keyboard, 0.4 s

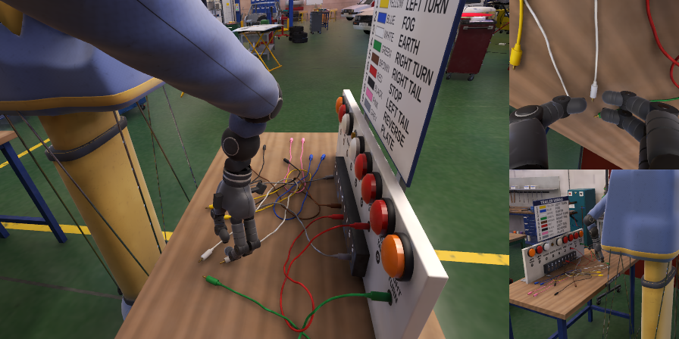R -89 489 448, -18 98 -12, 57 0 -82, 22, tips 0 -23 159, 15 21 160, -15 21 160. Base. Camera 538, -3 53 85, 100 6 0

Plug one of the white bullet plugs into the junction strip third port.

> d5 f12 w3 e1 x1
